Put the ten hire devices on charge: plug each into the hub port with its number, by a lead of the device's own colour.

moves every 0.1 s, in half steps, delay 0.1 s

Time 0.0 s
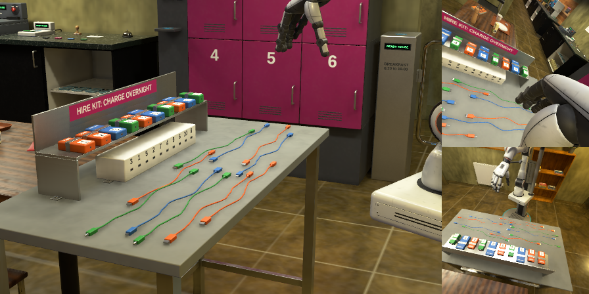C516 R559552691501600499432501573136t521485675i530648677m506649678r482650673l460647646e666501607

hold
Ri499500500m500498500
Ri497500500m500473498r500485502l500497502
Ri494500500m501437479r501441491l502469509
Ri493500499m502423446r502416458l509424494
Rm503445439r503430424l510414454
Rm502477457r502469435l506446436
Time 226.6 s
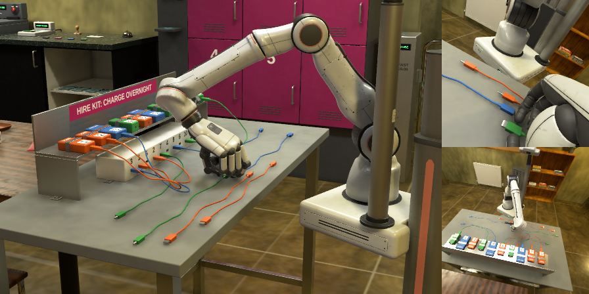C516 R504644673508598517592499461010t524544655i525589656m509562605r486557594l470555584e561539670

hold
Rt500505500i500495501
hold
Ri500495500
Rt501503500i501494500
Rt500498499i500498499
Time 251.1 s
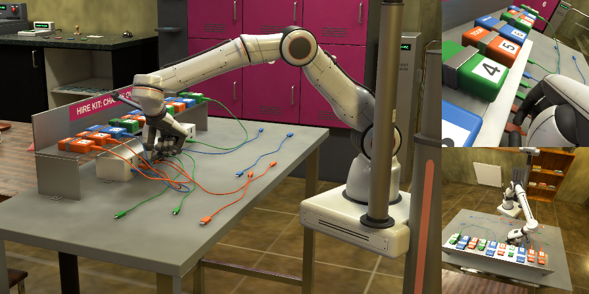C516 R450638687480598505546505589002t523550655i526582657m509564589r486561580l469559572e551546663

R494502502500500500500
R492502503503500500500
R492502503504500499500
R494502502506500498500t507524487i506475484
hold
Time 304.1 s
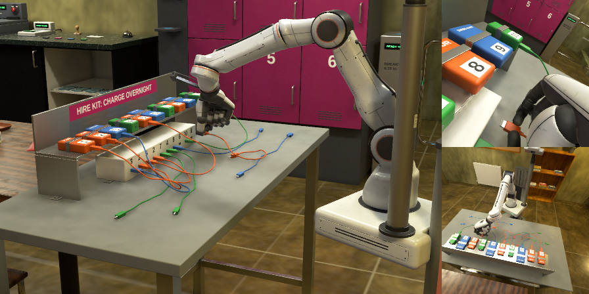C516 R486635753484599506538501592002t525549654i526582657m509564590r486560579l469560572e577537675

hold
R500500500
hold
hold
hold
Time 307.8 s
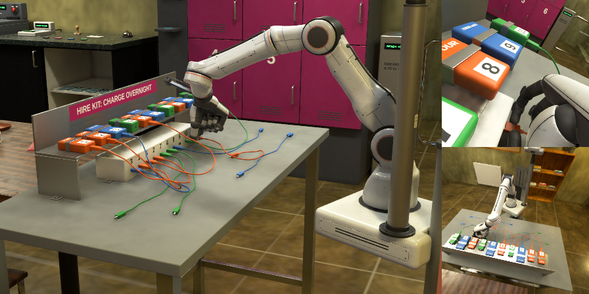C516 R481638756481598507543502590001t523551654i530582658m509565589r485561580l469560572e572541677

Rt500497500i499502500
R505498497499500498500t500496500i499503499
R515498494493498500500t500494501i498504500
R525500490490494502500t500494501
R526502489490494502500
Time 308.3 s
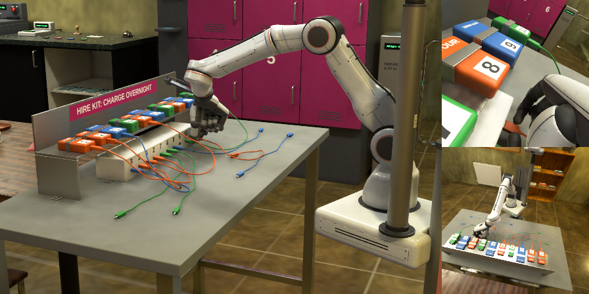C516 R482638755481598504542505591008t523546654i525587657m509565589r485561580l469560572e572541677

R523502491491496501500t501500500i500501500m500498505r501498503l500499502
R515502494t501502500i500500499m500499508r501499505l500497507
R512502496m500499508r501496507l500498505
R508500497498500501500m499500509r500498508l501498507
Rm499499508r499499506l502499505
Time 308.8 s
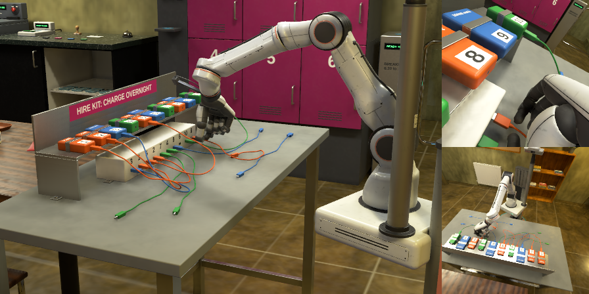C516 R486640753480598498539510592009t524545655i525588657m509563597r486558586l468557578e577538677

Rm500498506r499501505l501499505
Rm500500503r500500503
Rt500502500i500497500m500500502r500500503l501499502
R500500500t501505500i501495500
Ri501495500r500500501
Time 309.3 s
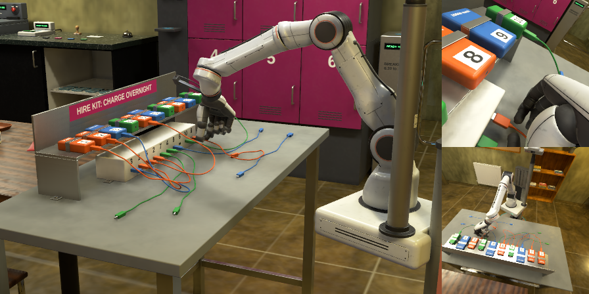C516 R486639753480598498539510591006t524547655i525587657m509561604r486557593l470555584e577537677

Ri500494500
R503498500t500502500i500495500
Rt500502500i501495500
Rt500503500i501494499
R500496500t500504500i501494499
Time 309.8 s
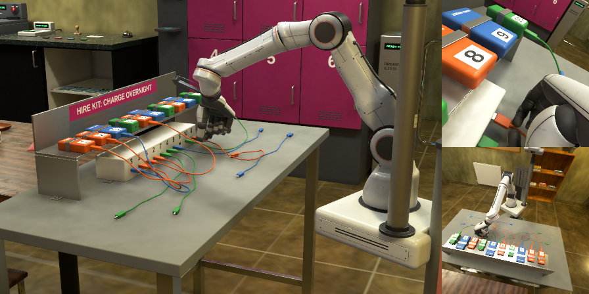C516 R486640753480598498539510591000t525552655i526579657m509561605r486557594l470555585e577538677

R497494502t499504500i500495500
R493494505t499504500i500495500
R493494505t500500499i500499500
R491494504t501503498i501495497m500501499r500500499l500501499
R489494505t501504498i501494496m500501498r500500497l500501498
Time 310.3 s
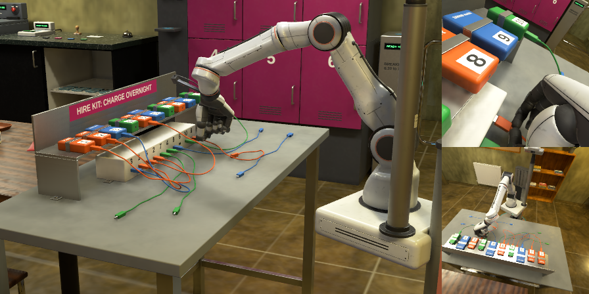C516 R485639754480598498540510591000t524555654i526576658m509561605r486557594l470555584e576538677

R487496506i501494497m500500497l500501498
R486496505r500500497l500500498
Rt501505498i501493497m500500498l500500498
R492498503m500500498r500501498
Rt502506497i502492496m500500498
hold
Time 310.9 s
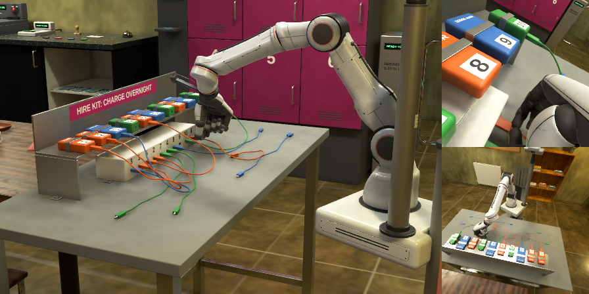C516 R484639754480598498540511591000t524555654i526575658m509562600r486558589l469556581e575539678

Rt502507497m500500499r500500499l501500499
R496498501t501504498i500496497m500500501r500499500l501500500
R499498498t501498499i500503498m500500503r500500503l501500502
Rt501494500i499508499m500499505r500500503l500500503
Rt500493501i499508500m499500503r500500503
R500498500t500494501i499507500m499500503r500500503l500500502
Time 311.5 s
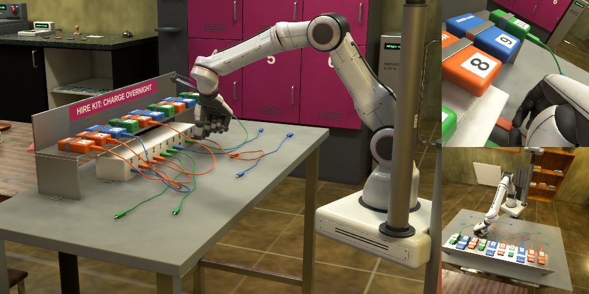C516 R484639754479598498539510591000t524552654i526580656m509561604r486558591l470556583e575539678

Rr500499502
R504500499t500499500i499501500
Rt500501500
R504490499t500498500i499502500
R509474499502498499500i500502500
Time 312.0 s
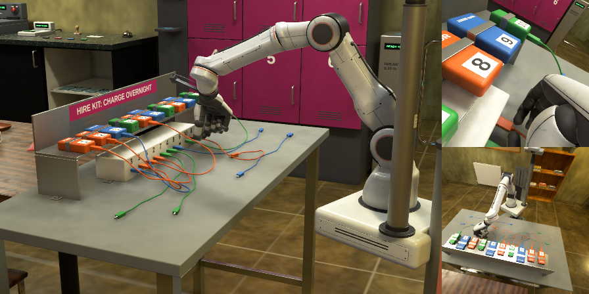C516 R484639754480598498539510591004t524548654i525585656m509561606r486557594l470556584e575539678

R519454496504490495500
R539434492506478491500
R551426489505464489500
R556424485499448491500
R555432478495438493500
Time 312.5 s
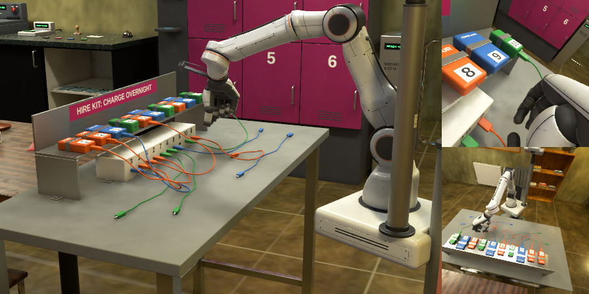C516 R493624752487599497519505598007t524546654i525587656m508562606r486557594l470556584e585532673

R559438468495434496500
R562446456498436501500
R562456446501440504500
R562472439503444508500
R556496441501448509500
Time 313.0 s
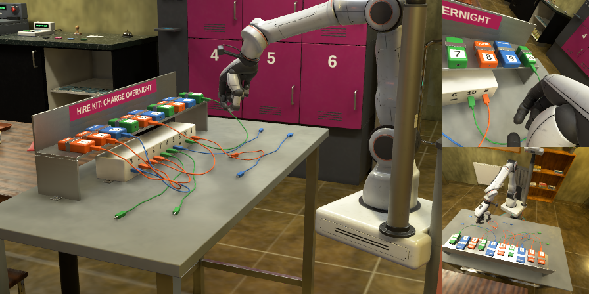C516 R508610741491599490461506592007t524546654i525587656m508562606r486557594l470556584e611524661

R547530452501456509500
R535566466500462507500
R523588477497470507500
R514592488496478505500
R507576495498486504500
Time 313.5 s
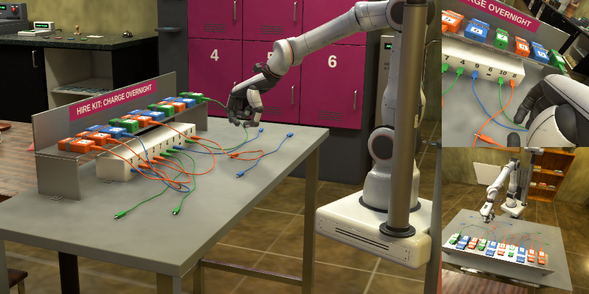C516 R518624730489599488430501571007t524546654i525587656m508562606r486557594l470556584e623523652

R503560498498492501500
R503538500498496501500
hold
hold
hold
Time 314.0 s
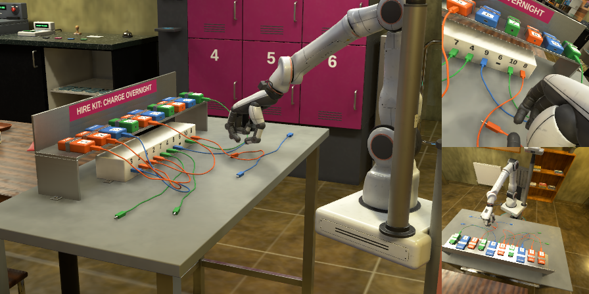C516 R518635730488598486426501567007t524546654i525587656m508562606r486557594l470556584e618523656

hold
hold
hold
R500500497
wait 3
R493502493500498500500
R485506486500494500500
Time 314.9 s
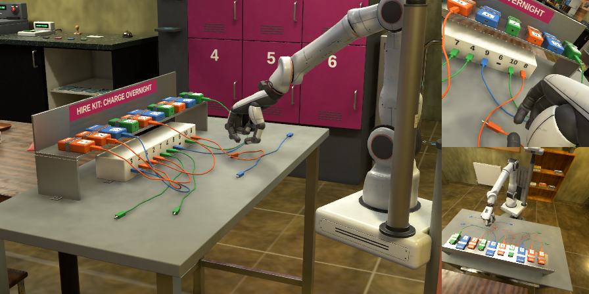C516 R518635729488598486426501567007t524546654i525587656m508562606r486557594l470556584e618523656

R477512477500492500500
R472518474501490502500
R477528477501492502500
R487536485500496500500
R495534493
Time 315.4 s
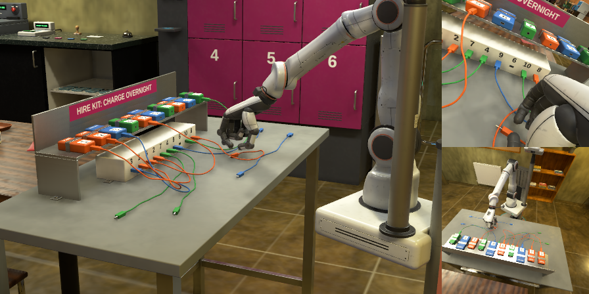C516 R512639724489598486421500561007t524546654i525587656m508562606r486557594l470556584e615523659

R499524498
R503512500
R503502500
hold
hold
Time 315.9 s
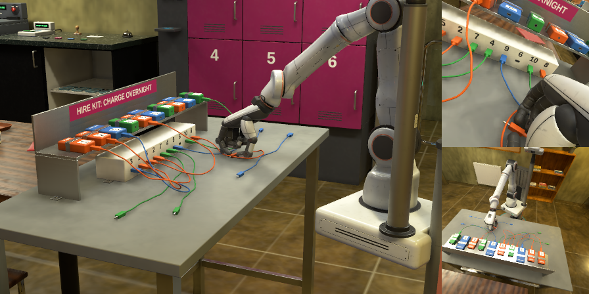C516 R511645723490598485421501561006t524547654i525587656m508562606r486557594l470556584e612524661

Rt500505500i500495500
hold
Ri500495500
Rt500503500i500495500
Ri501495500
Rt500502500i501495500
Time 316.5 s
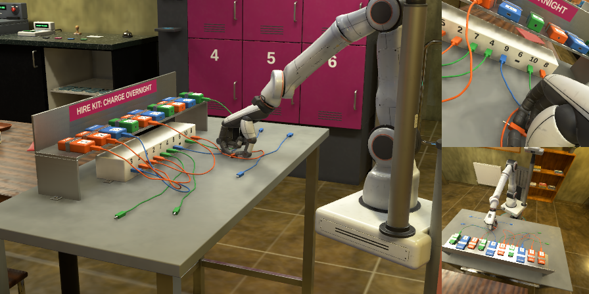C516 R511645723489598486421500561000t524551654i526582657m509561605r486557594l470556584e612524661

Rt501503498i501495497m500501499r500500499
Rt502514493i503486492m500500496r500501496l500500497
Rt503523488i504478486m500500495r500500496l501500496
R500498500t503525487i504476485m500500495r500500496l501501496
Rt504524487m501500495r500500496l501501496
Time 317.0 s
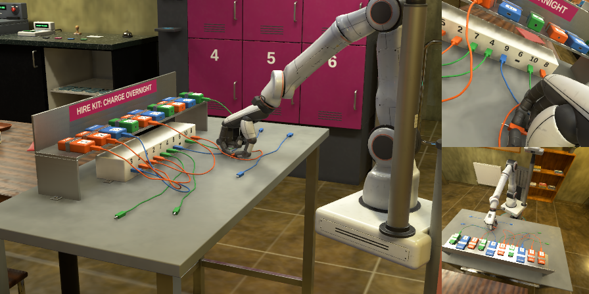C516 R512645723489598485421501561000t524553653i528579656m509561602r486557590l470556582e612524661

Rt504525486m501500496r500500496
Ri504475484m500500496r500501496l500501497
Rm500500496r499501496l500501497
Rm500500496r499501496l500501497
R503494500m500500496r499501496l500501497
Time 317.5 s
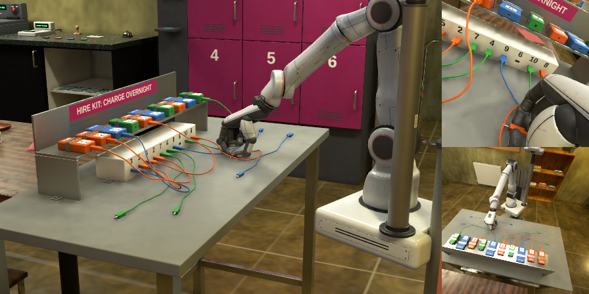C516 R511645723489598486421500561000t523554654i527579657m509562595r486558584l470558576e612524661

R504482502
R511468512m500501497r500502498l500501498
R521460527500504500500
R524460534500510500500m500502498r500502499
R516460530500518500500
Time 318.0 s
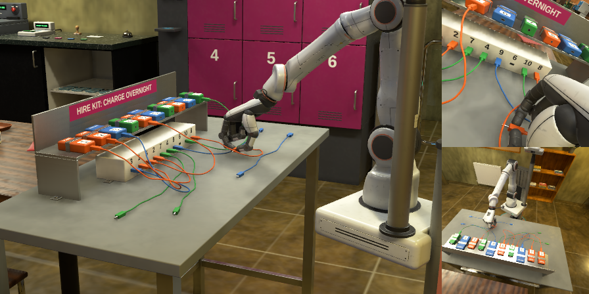C516 R514639726489598486422500562000t523554654i527579657m509563590r486559580l469559573e615523659

R506464523500524500500
R501466519500526500500
R499468516500526500500
R496466512502528499500
R494464512500530497500
